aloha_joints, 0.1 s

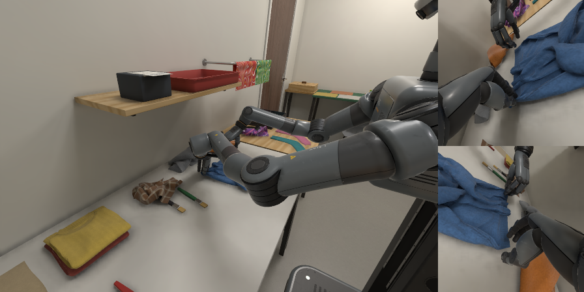R joints 37 22 -11 71 56 -74 -53, 680 -187 824, 10 -1 -99, 43 90 3, 35, tips 17 21 123, 26 72 125, 6 72 124, -15 73 121. L joints 54 31 -56 69 75 -47 -29, 686 46 814, 10 0 -100, -43 90 -4, 0, tips 15 -41 124, 24 -54 126, 6 -52 125, -13 -48 121. Torso joints 644. Base. Camera 232 672 1317, 47 -77 -43, -85 -53 2
[0.949, 0.547, -0.979, 1.212, 1.314, -0.823, -0.509, 0.00, 0.015, -0.041, 0.124, 0.024, -0.054, 0.126, 0.006, -0.052, 0.125, -0.013, -0.048, 0.121, 0.646, 0.385, -0.200, 1.234, 0.971, -1.291, -0.924, 0.36, 0.017, 0.021, 0.123, 0.026, 0.072, 0.125, 0.006, 0.072, 0.124, -0.015, 0.073, 0.121, 0.644, 0.000, 0.000, 0.000]

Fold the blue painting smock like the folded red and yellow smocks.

[0.948, 0.547, -0.979, 1.212, 1.315, -0.823, -0.509, 0.00, 0.024, -0.085, 0.098, 0.022, -0.024, 0.111, 0.006, -0.038, 0.118, -0.012, -0.048, 0.121, 0.647, 0.370, -0.212, 1.191, 0.967, -1.253, -0.949, 0.36, 0.017, 0.021, 0.123, 0.025, 0.072, 0.125, 0.006, 0.072, 0.124, -0.015, 0.073, 0.121, 0.644, 0.000, 0.000, 0.000]
